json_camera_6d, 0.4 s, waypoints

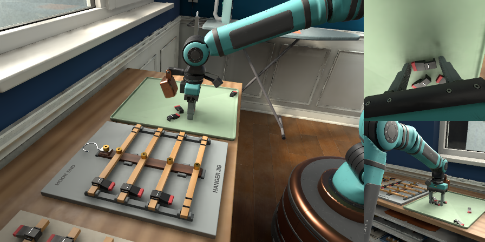R 35 -35 878, -4 84 54, -16 53 -83, 62. Base. Camera 467, 4 -84 -55
{"arm": {"position": [0.035, -0.035, 0.878], "rotation": [0.986, 0.124, -0.109, -0.159, 0.532, -0.832], "gripper": 0.062}, "base": [0.000, 0.000, 0.000]}

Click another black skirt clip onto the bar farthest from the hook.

{"arm": {"position": [0.035, -0.036, 0.878], "rotation": [0.986, 0.122, -0.110, -0.159, 0.532, -0.832], "gripper": 0.039}, "base": [0.000, 0.000, 0.000]}
